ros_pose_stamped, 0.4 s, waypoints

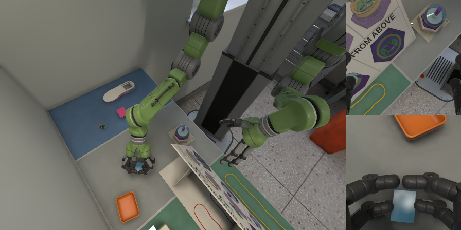R 616 -101 820, 48 33 -81, 57 -82 0, 1, tips 18 -11 126, 18 7 124, -18 20 130, -18 -20 129. L 369 112 1007, 19 -36 -91, -87 -50 1, 126, tips 18 74 147, 18 -74 147, -18 -74 147, -18 74 147. Base. Camera 701 59 1553, -46 -25 -85, -60 79 9
right_pose: {position: {x: 0.6158, y: -0.1010, z: 0.8204}, orientation: {x: -0.908, y: -0.285, z: -0.292, w: 0.093}}
right_gripper: {position: 0.0015}
right_thumb: {thumb_x: 0.0184, thumb_y: -0.0109, thumb_z: 0.1259}
right_index: {index_x: 0.0184, index_y: 0.0066, index_z: 0.1241}
right_middle: {middle_x: -0.0184, middle_y: 0.0205, middle_z: 0.1297}
right_ring: {ring_x: -0.0184, ring_y: -0.0202, ring_z: 0.1288}
left_pose: {position: {x: 0.3693, y: 0.1123, z: 1.0065}, orientation: {x: 0.847, y: -0.490, z: 0.176, w: 0.110}}
left_gripper: {position: 0.1261}
left_thumb: {thumb_x: 0.0184, thumb_y: 0.0740, thumb_z: 0.1466}
left_index: {index_x: 0.0184, index_y: -0.0741, index_z: 0.1465}
left_middle: {middle_x: -0.0184, middle_y: -0.0741, middle_z: 0.1465}
left_ring: {ring_x: -0.0184, ring_y: 0.0741, ring_z: 0.1465}
base: {forward: 0.0000, left: 0.0000, turn_left: 0.000}

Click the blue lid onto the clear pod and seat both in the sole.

right_pose: {position: {x: 0.6151, y: -0.1009, z: 0.8239}, orientation: {x: -0.907, y: -0.287, z: -0.293, w: 0.094}}
right_gripper: {position: 0.0028}
right_thumb: {thumb_x: 0.0184, thumb_y: -0.0119, thumb_z: 0.1269}
right_index: {index_x: 0.0184, index_y: 0.0076, index_z: 0.1251}
right_middle: {middle_x: -0.0184, middle_y: 0.0065, middle_z: 0.1229}
right_ring: {ring_x: -0.0184, ring_y: -0.0061, ring_z: 0.1230}
left_pose: {position: {x: 0.3695, y: 0.1121, z: 1.0066}, orientation: {x: 0.847, y: -0.490, z: 0.175, w: 0.110}}
base: {forward: 0.0001, left: -0.0002, turn_left: 0.000}
